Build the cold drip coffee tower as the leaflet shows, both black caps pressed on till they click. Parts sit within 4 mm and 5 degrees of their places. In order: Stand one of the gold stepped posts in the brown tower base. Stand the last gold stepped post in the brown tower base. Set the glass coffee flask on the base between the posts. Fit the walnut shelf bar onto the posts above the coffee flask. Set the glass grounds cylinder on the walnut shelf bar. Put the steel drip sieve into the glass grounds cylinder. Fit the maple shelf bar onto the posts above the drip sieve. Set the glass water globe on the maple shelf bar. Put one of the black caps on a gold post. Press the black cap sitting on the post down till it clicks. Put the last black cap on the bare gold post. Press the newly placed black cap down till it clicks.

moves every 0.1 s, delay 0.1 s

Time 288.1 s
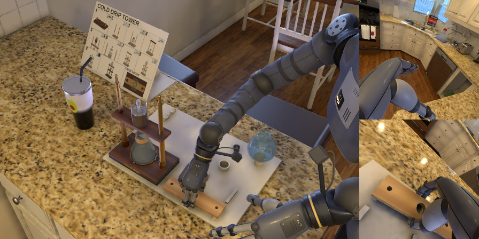C543 R516768448501600501445501417048t515515624i523578625m506578625r490540560l479539555e575718533 L528666363438559551566505574096t515512623i521394624m504394625r487393622l472396602e611708333

R500478500
R500466500
R500457500i499481496r499501499l500501498
R500449500
R500446500500501500500
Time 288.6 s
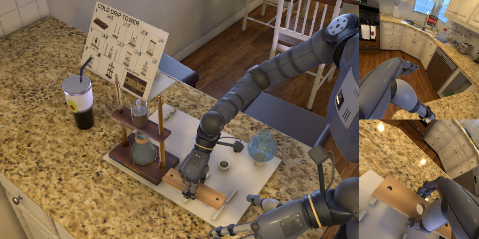C543 R516754448500600500445501417048t515515624i523578625m506578625r490541557l479541552e571714535 L528666363438559551567505574096t515512623i521394624m504394625r487393622l472396602e611708333

R500444501r500501499
R500444501
R499444501
R498444501
R498444501500501500500
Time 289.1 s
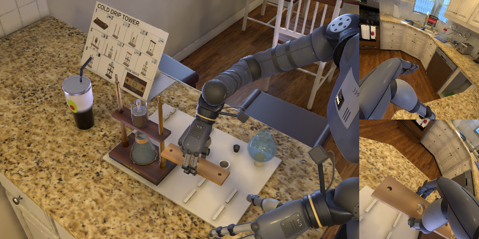C543 R516724448500600500444500417048t515515625i524578625m506578625r490542556l478541551e562703535 L528666363438559551566505574096t515512623i521394624m504394625r487393622l472396602e611708333

R498444502
R497444503
R496445504
R494448506
R493452508501501500500
